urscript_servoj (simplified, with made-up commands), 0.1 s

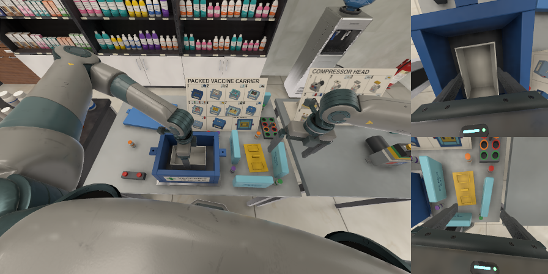R joints 90 59 -101 135 -98 82 -104, 431 -279 179, 0 0 -100, 0 -100 0, 128. L joints 86 34 -117 136 65 -73 26, 380 141 85, 0 0 -100, 99 16 0, 98. Torso joints 764. Base. Camera 123 11 695, 52 10 -85, 18 -98 0
right: servoj([1.5663, 1.0372, -1.7708, 2.3504, -1.7183, 1.4286, -1.8169])
right: rq_move(0)
left: servoj([1.4953, 0.5915, -2.0412, 2.3751, 1.1401, -1.2731, 0.4503])
left: rq_move(61)
set_torso([0.764])
set_base([0.000, 0.000, 0.0000])

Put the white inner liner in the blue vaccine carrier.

left: servoj([1.4949, 0.5888, -2.0408, 2.3709, 1.1426, -1.2727, 0.4483])
left: rq_move(31)
set_base([0.000, 0.000, -0.0002])
